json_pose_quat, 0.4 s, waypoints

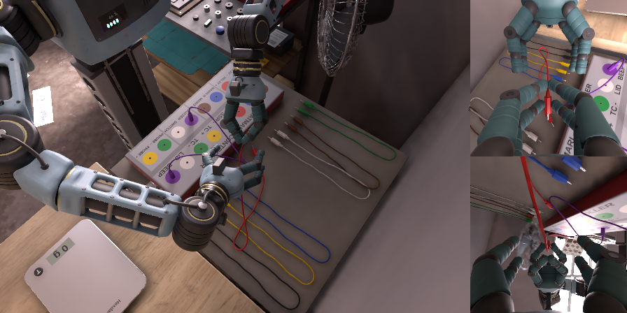R 515 -82 142, -30 81 -50, -89 -42 -15, 85, tips 19 -51 131, 19 50 131, -19 50 131, -19 -50 131. L 490 -30 147, 39 -57 -73, -89 -42 -15, 0, tips 19 5 131, 19 -8 131, -19 -13 131, -19 11 131. Base. Camera 745 -328 751, -34 35 -87, 77 64 -4
{"right": {"position": [0.515, -0.082, 0.142], "rotation": [0.323, -0.751, 0.431, 0.382], "gripper": 0.085, "thumb": [0.019, -0.051, 0.131], "index": [0.019, 0.050, 0.131], "middle": [-0.019, 0.050, 0.131], "ring": [-0.019, -0.050, 0.131]}, "left": {"position": [0.490, -0.030, 0.147], "rotation": [0.135, 0.770, -0.521, 0.343], "gripper": 0.000, "thumb": [0.019, 0.005, 0.131], "index": [0.019, -0.008, 0.131], "middle": [-0.019, -0.013, 0.131], "ring": [-0.019, 0.011, 0.131]}, "base": [0.000, 0.000, 0.000]}

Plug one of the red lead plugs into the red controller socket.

{"right": {"position": [0.514, -0.080, 0.141], "rotation": [0.323, -0.751, 0.432, 0.381], "index": [0.019, 0.051, 0.131], "middle": [-0.019, 0.051, 0.131], "ring": [-0.019, -0.051, 0.131]}, "left": {"position": [0.490, -0.030, 0.146], "rotation": [0.135, 0.770, -0.523, 0.342], "thumb": [0.019, 0.003, 0.130], "index": [0.019, -0.003, 0.129], "middle": [-0.019, -0.008, 0.130], "ring": [-0.019, 0.006, 0.129]}}
